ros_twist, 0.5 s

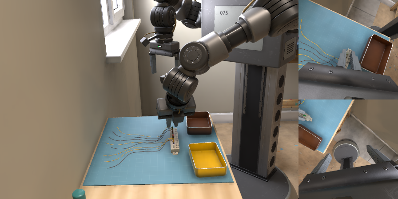R 433 -151 946, 0 0 -100, 0 -100 0, 110. L 582 2 839, -33 -44 -84, -80 60 0, 14. Camera 1201 529 1265, -65 -66 -38, -69 72 -6

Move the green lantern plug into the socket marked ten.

right_twist: {linear: {x: 0.000, y: 0.000, z: 0.000}, angular: {x: 0.00, y: 0.00, z: 0.00}}
right_gripper: {position: 0.110}
left_twist: {linear: {x: 0.031, y: 0.040, z: 0.122}, angular: {x: 0.00, y: 0.00, z: 0.00}}
left_gripper: {position: 0.039}
